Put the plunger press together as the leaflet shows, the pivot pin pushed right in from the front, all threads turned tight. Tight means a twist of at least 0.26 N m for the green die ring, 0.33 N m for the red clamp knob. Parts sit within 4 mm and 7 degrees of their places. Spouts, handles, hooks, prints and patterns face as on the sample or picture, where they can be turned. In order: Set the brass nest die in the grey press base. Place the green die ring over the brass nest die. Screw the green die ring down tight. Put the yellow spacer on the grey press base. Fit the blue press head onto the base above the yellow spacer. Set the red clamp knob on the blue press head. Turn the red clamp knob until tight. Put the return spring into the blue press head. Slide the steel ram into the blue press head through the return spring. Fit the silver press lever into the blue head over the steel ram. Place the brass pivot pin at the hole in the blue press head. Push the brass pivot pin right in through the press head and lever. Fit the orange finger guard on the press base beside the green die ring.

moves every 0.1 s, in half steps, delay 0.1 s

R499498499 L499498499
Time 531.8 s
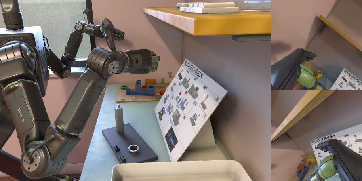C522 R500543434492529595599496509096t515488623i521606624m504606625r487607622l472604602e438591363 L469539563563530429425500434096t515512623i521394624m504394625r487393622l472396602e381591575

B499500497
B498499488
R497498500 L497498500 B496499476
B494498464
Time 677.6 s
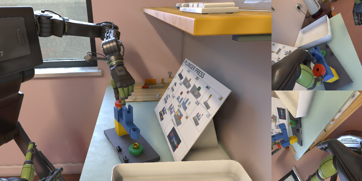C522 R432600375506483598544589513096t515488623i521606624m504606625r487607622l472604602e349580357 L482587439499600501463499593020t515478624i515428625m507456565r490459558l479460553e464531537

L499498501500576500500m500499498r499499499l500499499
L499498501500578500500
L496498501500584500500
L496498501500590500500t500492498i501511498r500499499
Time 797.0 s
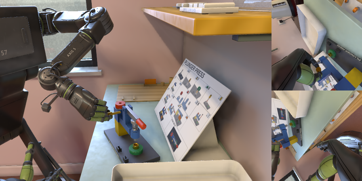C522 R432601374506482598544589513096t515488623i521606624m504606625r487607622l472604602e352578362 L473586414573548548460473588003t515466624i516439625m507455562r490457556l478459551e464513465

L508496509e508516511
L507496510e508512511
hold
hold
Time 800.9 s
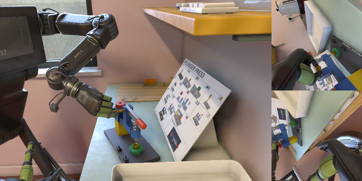C522 R432601374506482598544589513096t515488623i521606624m504606625r487607622l472604602e352578362 L478586417578549539461489591002t517464623i515439625m507455562r490457556l478459551e469520475

L515496507522496509500e499488496
L517500509525498509500
L515500510
L514498512507498502500
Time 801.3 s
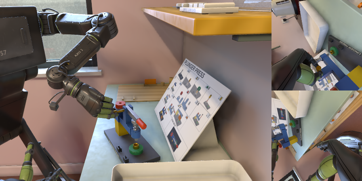C522 R432601374506482598544589513096t515488623i521606624m504606625r487607622l472604602e352578362 L478586417575548546461476589002t519464623i516439625m507455562r490457556l478459551e469518474

Lt497476490
hold
L511498511t497482493i504520492
L507498507t499494498i501507498
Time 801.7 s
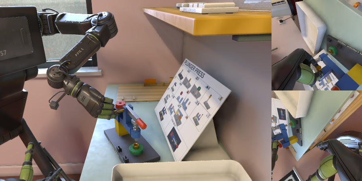C522 R432600374506482598544589513096t515488623i521606624m504606625r487607622l472604602e352578362 L478586417574548547462473588002t519464623i516439625m507455562r490457556l478459551e469518473

L501498504500500500500t500501500i500499500
L500500503t500503500i499497500
Lt500505500i500495500
L499498501t498509500i500493500m500501505r500502503l500501502
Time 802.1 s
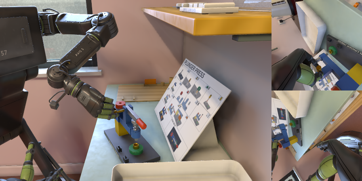C522 R432601374506482598544589513096t515488623i521606624m504606625r487607622l472604602e352578362 L478586417574548547462473588005t519466624i516437625m507455562r490457556l478459551e469518473

Lt497507500i500495500m500501506l501502505
Lt497505501i499498501m499500507r500502507l500501504
Lm499500506r500500504
L493494498t499513500i500488500m500500502r500500503l500500502
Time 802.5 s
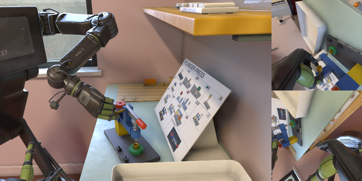C522 R432601374506482598544589513096t515488623i521606624m504606625r487607622l472604602e352578362 L478586417574548547462473588016t517474624i515431625m507456568r490459560l478460555e469518473

L480486491t499525500i500476500m500500502r500500502
L475482488496496501500t499529500i500471500m500500502r500500502
L478480491486488503500m500500503r500500502l501500502
L489482497479482504500r500500502
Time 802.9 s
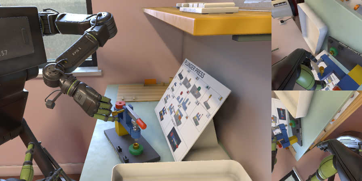C522 R432601374506482598544589513096t515488623i521606624m504606625r487607622l472604602e352578362 L475584415574548547461473588050t515497625i515408626m506456572r490459564l478460557e467518471

L496484504476478507500
L503484509473476507500m500500501r500501501l500500501
L504486510473476507500l500501501
L504488510473474507500
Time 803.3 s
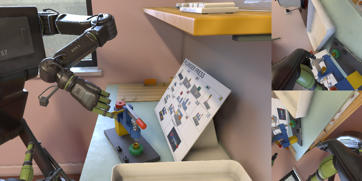C522 R432601374506482598544589513096t515488623i521606624m504606625r487607622l472604602e352578362 L473581415564560548448487585064t515506624i515400625m506456574r490459566l479460559e468519473

L504488510473476507500e507506516
L505488511472476505500e510504521
L507488513472476505500e507510518
L507490513473474507500e507512518
